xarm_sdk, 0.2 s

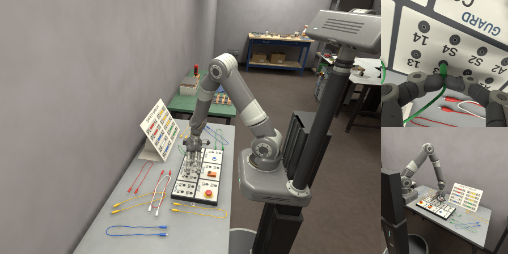R 431 -223 930, 13 4 -99, -28 96 0, 0, tips 0 -14 158, 30 120 161, 0 9 160, -30 120 161. Base. Camera 303 886 1844, 10 -85 -51, -99 -13 2
arm.set_servo_cartesian([431.3, -223.4, 930.4, -179.8, 7.9, -163.6])
arm.set_gripper_position(0)
arm.move_thumb(0.0, -13.6, 158.1)
arm.move_index(30.3, 120.0, 161.0)
arm.move_middle(0.0, 9.5, 159.9)
arm.move_ring(-30.3, 120.0, 161.0)
base.move(0.0, 0.0, 0.0)

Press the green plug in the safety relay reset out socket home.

arm.set_servo_cartesian([431.4, -223.3, 923.3, -179.8, 7.9, -163.6])
arm.move_thumb(0.0, -2.6, 152.1)
arm.move_index(30.3, 113.0, 166.0)
arm.move_middle(0.0, -7.5, 149.9)
arm.move_ring(-30.3, 114.0, 166.0)
